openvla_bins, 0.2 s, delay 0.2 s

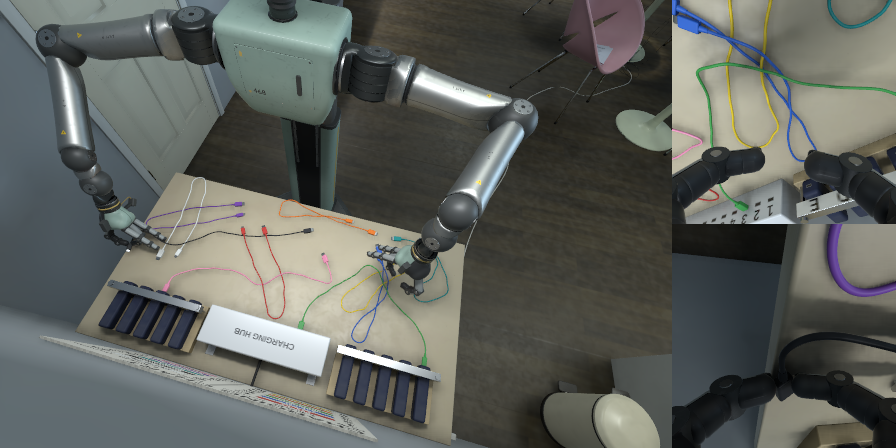R -677 70 1015, 2 80 60, 100 1 -4, 10, tips 0 -15 129, 23 103 129, 0 13 130, -23 103 129. L 171 158 861, -24 58 78, 58 73 -36, 25, tips 0 23 129, 23 -103 129, 0 -20 131, -23 -103 129. Base. Camera 966, 5 -46 -89

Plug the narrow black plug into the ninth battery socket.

126 128 128 128 128 128 18 128 128 127 128 128 128 128 128 128 128 128 128 128 128 128 128 128 128 51 128 128 128 128 128 128 128 128 128 128 128 128 128 128 128
